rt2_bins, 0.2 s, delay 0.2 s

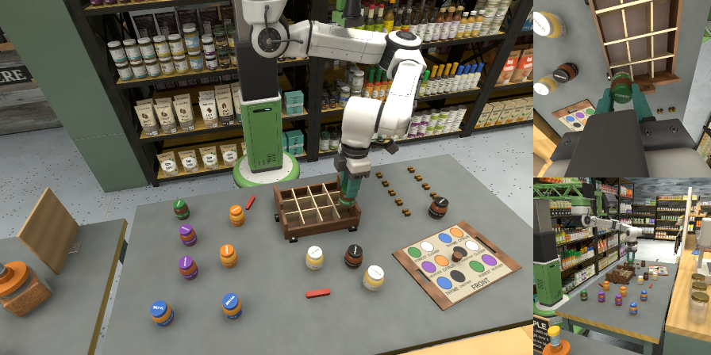R 687 136 139, -1 0 -100, -100 1 1, 35. Base. Camera 1214 -148 689, -75 9 -66, 17 98 -7

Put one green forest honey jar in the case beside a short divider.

0 128 128 121 128 127 128 255 128 128 128
